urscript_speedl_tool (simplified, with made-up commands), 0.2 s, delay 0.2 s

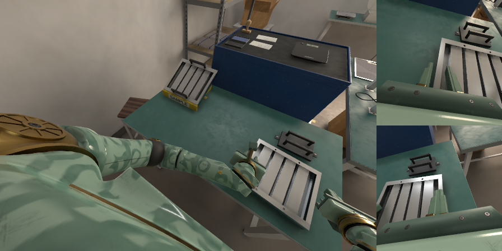R 455 478 94, 44 59 68, 84 1 -54, 0. L 261 528 248, 52 59 62, 77 -1 -64, 31. Base. Head 35 52. Camera 574, 0 79 62, 100 0 0

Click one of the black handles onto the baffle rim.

right: speedl(in_tool([0.194, 0.083, -0.054, -0.24, 0.01, 0.15]), a=5)
right: rq_move(255)
left: speedl(in_tool([0.117, -0.116, -0.094, 0.00, 0.00, 0.00]), a=5)
left: rq_move(173)
set_base([0.000, 0.000, 0.00])
set_head([0.00, 0.00])
